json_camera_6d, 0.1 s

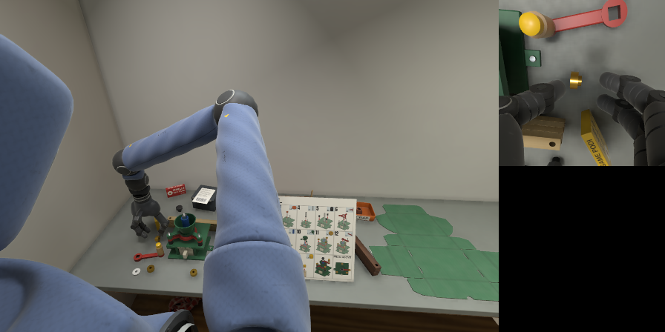R -407 278 988, 1 86 51, -100 -2 5, 40, tips 0 -32 176, 15 31 178, -15 30 178. Base. Camera 798, -1 -86 -51
{"arm": {"position": [-0.407, 0.278, 0.988], "rotation": [-0.055, 0.514, -0.856, -0.998, -0.020, 0.052], "gripper": 0.040, "thumb": [0.000, -0.032, 0.176], "index": [0.015, 0.031, 0.178], "middle": [-0.015, 0.030, 0.178]}, "base": [0.000, 0.000, 0.000]}

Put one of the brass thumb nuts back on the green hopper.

{"arm": {"position": [-0.409, 0.291, 0.997], "rotation": [-0.072, 0.512, -0.856, -0.997, -0.029, 0.067], "gripper": 0.040, "thumb": [0.000, -0.032, 0.177], "index": [0.015, 0.031, 0.178], "middle": [-0.015, 0.031, 0.178]}, "base": [0.000, 0.000, 0.000]}
